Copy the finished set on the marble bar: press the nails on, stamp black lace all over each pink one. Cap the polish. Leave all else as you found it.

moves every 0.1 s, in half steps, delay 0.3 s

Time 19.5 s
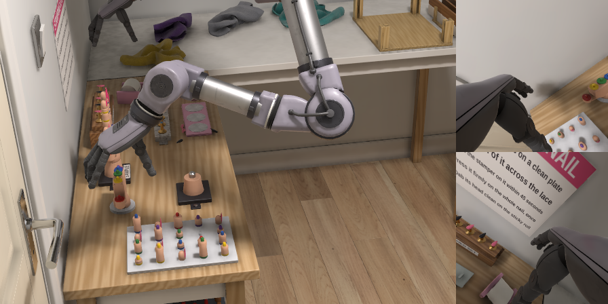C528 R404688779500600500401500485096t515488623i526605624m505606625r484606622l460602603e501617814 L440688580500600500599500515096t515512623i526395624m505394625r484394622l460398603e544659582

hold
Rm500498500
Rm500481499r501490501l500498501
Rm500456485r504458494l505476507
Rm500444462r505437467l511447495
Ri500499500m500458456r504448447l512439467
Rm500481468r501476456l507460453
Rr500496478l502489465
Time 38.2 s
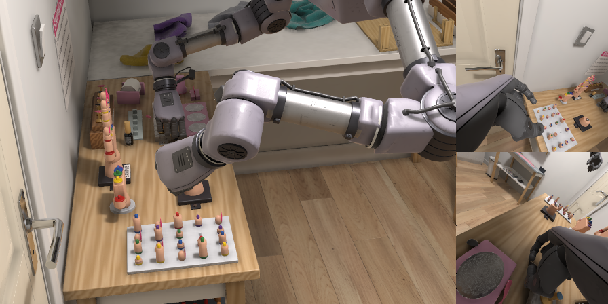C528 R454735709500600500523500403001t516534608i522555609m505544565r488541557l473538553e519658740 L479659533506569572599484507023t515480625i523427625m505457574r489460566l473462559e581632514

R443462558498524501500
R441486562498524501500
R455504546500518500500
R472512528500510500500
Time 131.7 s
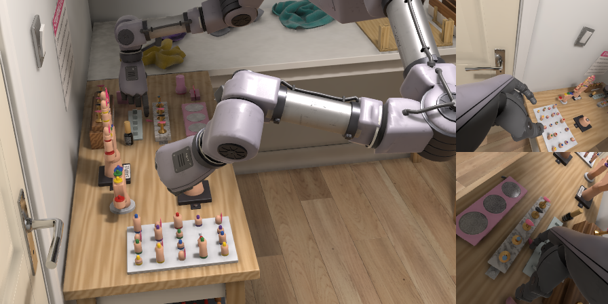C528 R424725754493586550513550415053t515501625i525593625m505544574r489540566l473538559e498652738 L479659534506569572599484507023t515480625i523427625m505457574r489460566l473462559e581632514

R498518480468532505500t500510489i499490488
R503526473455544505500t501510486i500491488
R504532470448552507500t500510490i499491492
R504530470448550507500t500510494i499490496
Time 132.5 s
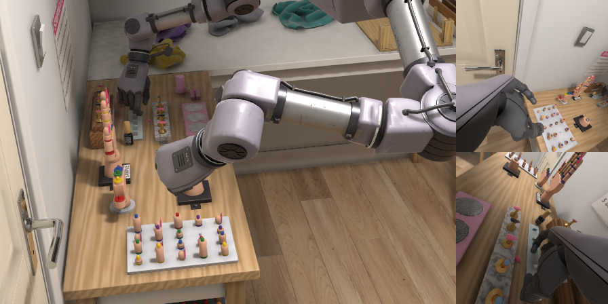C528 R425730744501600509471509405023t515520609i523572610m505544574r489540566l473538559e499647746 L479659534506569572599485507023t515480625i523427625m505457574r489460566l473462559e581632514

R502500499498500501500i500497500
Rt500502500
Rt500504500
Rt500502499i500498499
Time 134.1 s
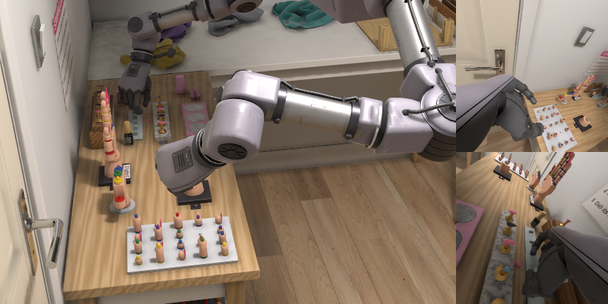C528 R426728744501600508470508405019t515523609i523569609m505544574r489540566l473538559e501646748 L479659534506569572599484507023t515480625i523427625m505457574r489460566l473462559e581632514

R506504531540460498500t500489513i501511513
R505510520525476499500t500489509
R502508511512490500500t500493505i500504505
R501504502504496500500i500503501
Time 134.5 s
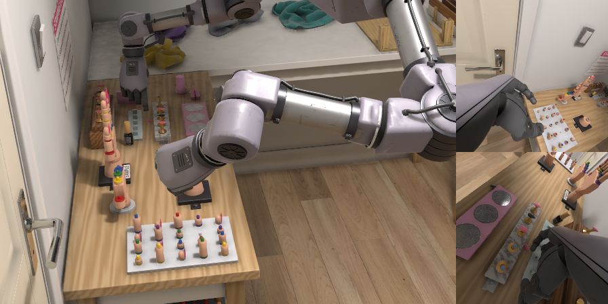C528 R426724752496590543507543410039t515509617i524583618m505544574r489540566l473538559e500649743 L479659534506569572599484507023t515480625i523427625m505457574r489460566l473462559e581632514

hold
hold
hold
hold
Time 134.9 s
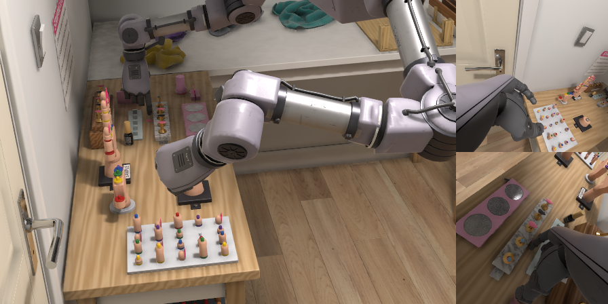C528 R426725754492587549513550414052t515501624i525591626m505544574r489540566l473538559e500652741 L479659534506569572599485507023t515480625i523427625m505457574r489460566l473462559e581632514

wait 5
R500510500
R499518498
R496516489
R493506479
R491502475
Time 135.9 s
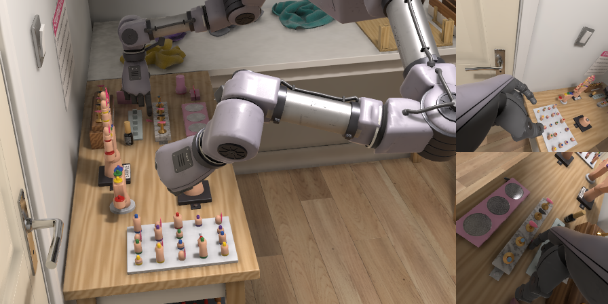C528 R426727754493587550513550414053t515500624i525592626m505544574r489540566l473538559e500652740 L479659534506569572599485507023t515480625i523427625m505457574r489460566l473462559e581632514

R492500477i500502500
R496490489
R500478500
R501472506
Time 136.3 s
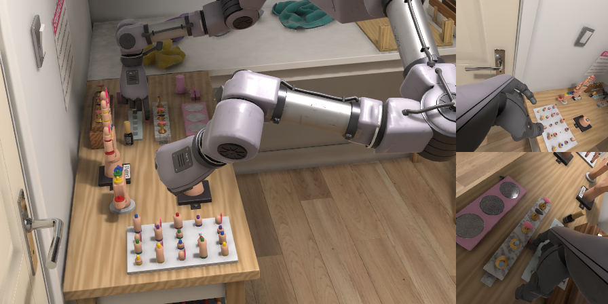C528 R425728750492587549513550414052t515500624i524591626m505544574r489540566l473538559e499654737 L479659534506569572599485507023t515480625i523427625m505457574r489460566l473462559e581632514

R501474502497500499500t500501500i500498500
R499490491487502498500t500505498i500495498
R500510479473504497500t500508493i499492493
R501530465450508494500t500510488i499490488
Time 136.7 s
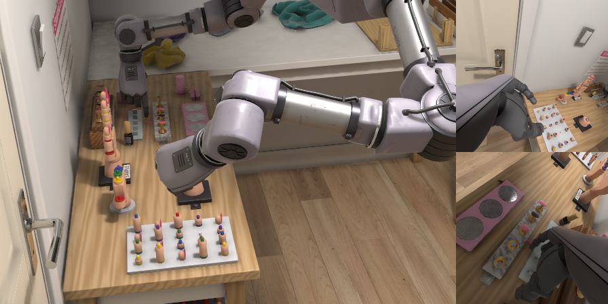C528 R425724750492587549513550414053t515500624i525593626m505544574r489540566l473538559e499653738 L479659534506569572599485507023t515480625i523427625m505457574r489460566l473462559e581632514

R502538455434510494500t500510486i499490486
R500532461442510496500t500510490i499491491
R500522472460506498500t500510495i499491496
R500512484478502499500t500511498i499490499
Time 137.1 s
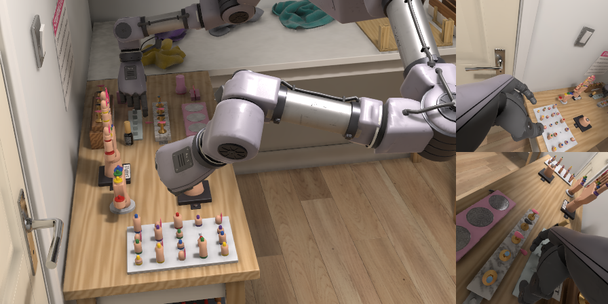C528 R425727743497597525511525404037t515511616i524581616m505544574r489540566l473538559e496651740 L479659534506569572599485507023t515480625i523427625m505457574r489460566l473462559e581632514

Rt500506500i499495500
R502500499499500498500t500503500i499495500
Ri500496500
hold
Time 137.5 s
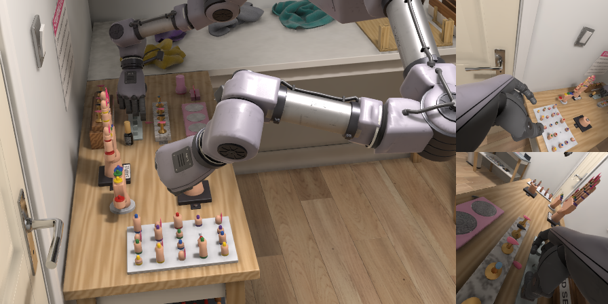C528 R425731737499600500507500400018t515523608i523569610m505544574r489540566l473538559e487648736 L479659534506569572599485507023t515480625i523427625m505457574r489460566l473462559e581632514

Rt500502500
Rt500503500
Rt500501499i500498499
Rt501503498i500496498m500500498r500501498l500500499
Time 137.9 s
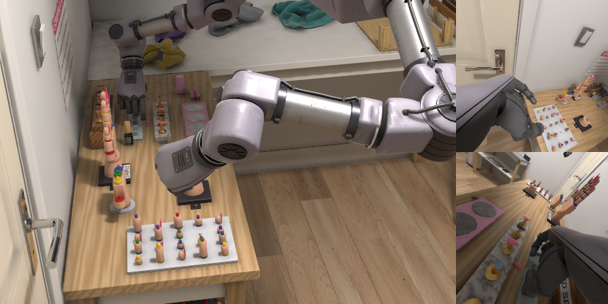C528 R425731737500600500507500400015t515525609i523565610m505544574r489540566l473538559e487648735 L479659534506569572599485507023t515480625i523427625m505457574r489460566l473462559e581632514

Rt500501500i500501500m500500501r500500501l500500501
Rt500501500i500499500m500500501r500500501l500501500
Ri500502501m500500501l500500501
hold
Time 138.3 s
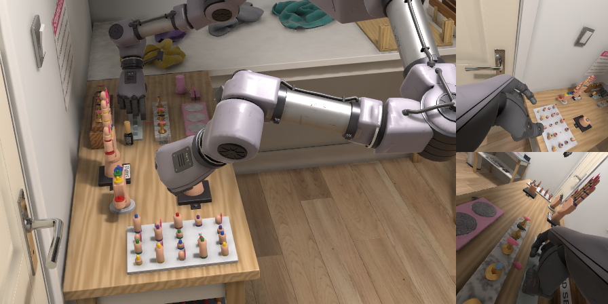C528 R425731737500600500507500400010t516528607i522562608m505544573r489540565l473538559e487648735 L479659534506569572599485507023t515480625i523427625m505457574r489460566l473462559e581632514

Rt500500501
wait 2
R513514506500506500500i500501500
R523526512500510500500
R522532510
R507528505
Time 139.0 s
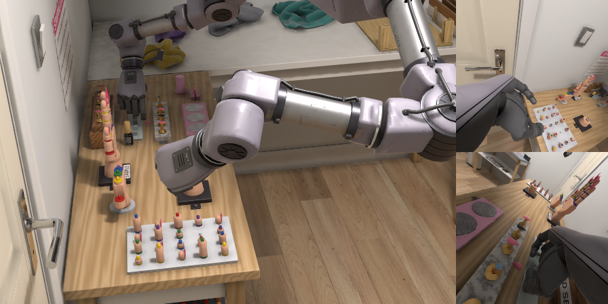C528 R425732737500600500507500400011t516528609i522564609m505544574r489540566l473538560e487648735 L479659534506569572599485507023t515480625i523427625m505457574r489460566l473462559e581632514

R499518498
hold
R502504499
Rt499501501i500499501
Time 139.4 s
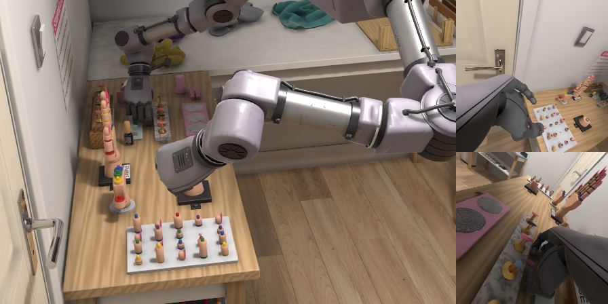C528 R429738739500600500503500400011t516528608i523565609m505544574r489540566l473538560e487648735 L479659534506569572599485507023t515480625i523427625m505457574r489460566l473462559e581632514

Rt499504501i499496501
R502504499
Ri500495500
Rt500502500i500495500
Ri500495500
